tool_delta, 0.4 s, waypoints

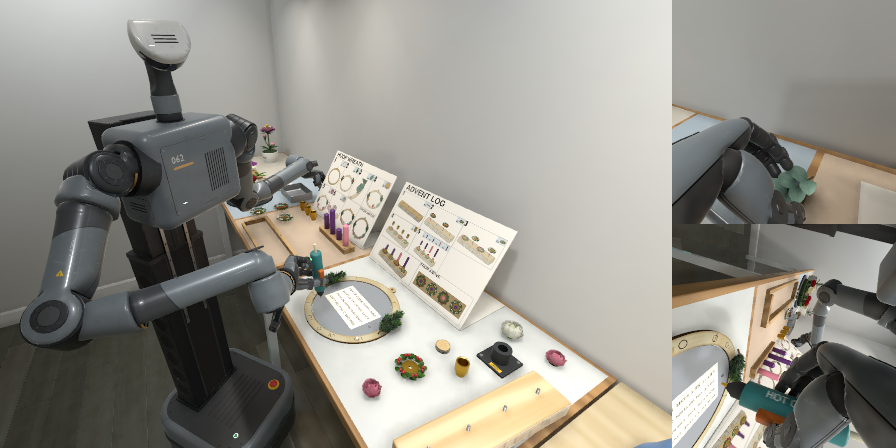R -58 537 721, 77 39 50, -55 0 84, 34, tips 16 19 124, 26 70 125, 6 69 126, -13 42 60. L -64 625 1560, 47 88 -9, -25 4 -97, 37, tips 17 -18 124, 26 -70 125, 6 -73 125, -13 -41 61. Base. Camera 680, -1 47 88, 100 1 0

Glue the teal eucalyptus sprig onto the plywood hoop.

R500500500500500500485t500509499i500496500m500495498r500499501 L498499481500500500484t500495500i500502500m500504499r500499500 B500500500
